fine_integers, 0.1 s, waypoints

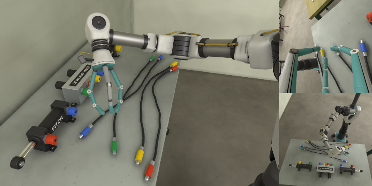R 564 -53 157, -32 61 -73, 42 -60 -68, 39, tips 0 -26 199, 22 13 200, -23 13 200. Base. Camera 340 445 644, 19 -77 -61, -97 -24 0
56395,-5292,15682,-22962,-6799,1795,3917,0,-2599,19943,2244,1287,19975,-2264,1296,19971,0,0,0

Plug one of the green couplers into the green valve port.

56440,-5866,14107,-22869,-5996,1834,3962,0,-2630,19982,2322,1343,19981,-2347,1366,19981,-15,-50,1
